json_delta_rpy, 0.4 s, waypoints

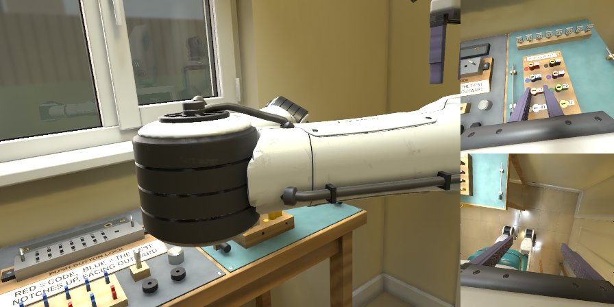R 303 -205 1145, 0 0 -100, 0 -100 0, 128. L 488 285 900, 59 -1 -81, -1 -100 0, 33. Base. Camera -37 627 1174, 83 -52 -22, -55 -83 -9

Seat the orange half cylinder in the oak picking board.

{"right": {"position": {"x": -0.1, "y": 0.3, "z": 0.2}}, "left": {"position": {"x": -0.2, "y": 0.5, "z": 6.2}, "rotation": {"roll": -0.4, "pitch": 1.1, "yaw": 0.0}, "grip": 0.37}, "base": {"forward": 0.2, "left": 0.0, "turn_left": 0.0}}
